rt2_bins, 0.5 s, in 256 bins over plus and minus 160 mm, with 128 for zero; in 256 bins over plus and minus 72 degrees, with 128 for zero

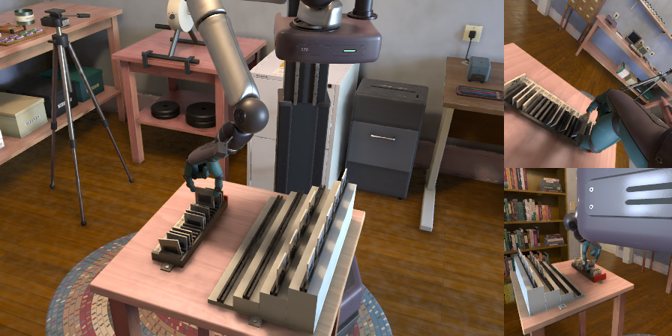R 447 -277 89, 0 1 -100, -33 -94 0, 29, tips 15 16 124, 15 76 125, 6 44 66, -10 41 59, -22 41 53. Base. Camera 1408 -150 720, -86 -1 -51, -2 100 2

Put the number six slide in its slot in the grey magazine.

0 128 128 124 128 128 128 218 128 130 128 128 127 128 128 128 128 128 128 128 128 128 128 128 128 128
